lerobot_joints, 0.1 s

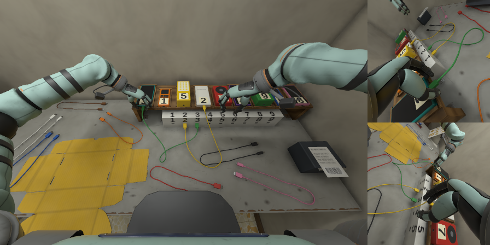R joints 89 84 -76 124 125 -56 0, 410 -160 218, 1 0 -100, 34 94 0, 27, tips 12 19 105, 20 59 106, 5 59 105. L joints 67 63 -57 90 136 -79 -33, 502 189 131, 0 0 -100, -1 100 0, 32, tips 13 -19 104, 20 -59 105, 6 -67 106. Torso joints 268. Base. Head 0 48. Camera 123 2 536, 59 0 -81, 0 -100 0
{"right_j1.pos": 89.4, "right_j2.pos": 84.0, "right_j3.pos": -75.7, "right_j4.pos": 124.1, "right_j5.pos": 125.1, "right_j6.pos": -55.5, "right_j7.pos": -0.2, "right_grip.pos": 33, "right_thumb_x.pos": 12.5, "right_thumb_y.pos": 19.5, "right_thumb_z.pos": 104.6, "right_index_x.pos": 19.6, "right_index_y.pos": 58.7, "right_index_z.pos": 105.8, "right_middle_x.pos": 5.4, "right_middle_y.pos": 58.7, "right_middle_z.pos": 105.1, "left_j1.pos": 67.3, "left_j2.pos": 62.7, "left_j3.pos": -57.1, "left_j4.pos": 90.5, "left_j5.pos": 135.6, "left_j6.pos": -79.1, "left_j7.pos": -32.7, "left_grip.pos": 39, "left_thumb_x.pos": 12.9, "left_thumb_y.pos": -18.7, "left_thumb_z.pos": 104.1, "left_index_x.pos": 20.1, "left_index_y.pos": -59.3, "left_index_z.pos": 104.8, "left_middle_x.pos": 5.6, "left_middle_y.pos": -66.7, "left_middle_z.pos": 106.5, "t1.pos": 267.8, "forward.pos": 0.0, "left.pos": 0.0, "turn_left.pos": 0.0, "pan.pos": -0.1, "tilt.pos": 48.1}

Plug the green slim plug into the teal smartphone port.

{"right_j1.pos": 89.6, "right_j2.pos": 83.9, "right_j3.pos": -75.7, "right_j4.pos": 124.1, "right_j5.pos": 125.1, "right_j6.pos": -55.6, "right_j7.pos": 0.1, "right_grip.pos": 33, "right_thumb_x.pos": 12.8, "right_thumb_y.pos": 19.7, "right_thumb_z.pos": 104.6, "right_index_x.pos": 19.6, "right_index_y.pos": 58.7, "right_index_z.pos": 105.8, "right_middle_x.pos": 5.3, "right_middle_y.pos": 58.7, "right_middle_z.pos": 105.1, "left_j1.pos": 70.1, "left_j2.pos": 66.5, "left_j3.pos": -57.6, "left_j4.pos": 95.1, "left_j5.pos": 138.0, "left_j6.pos": -79.7, "left_j7.pos": -29.3, "left_grip.pos": 44, "left_thumb_x.pos": 12.5, "left_thumb_y.pos": -19.1, "left_thumb_z.pos": 103.8, "left_index_x.pos": 19.2, "left_index_y.pos": -59.5, "left_index_z.pos": 104.8, "left_middle_x.pos": 6.0, "left_middle_y.pos": -70.9, "left_middle_z.pos": 106.9, "t1.pos": 267.2, "forward.pos": 0.0, "left.pos": 0.0, "turn_left.pos": 0.0, "pan.pos": -0.1, "tilt.pos": 48.0}
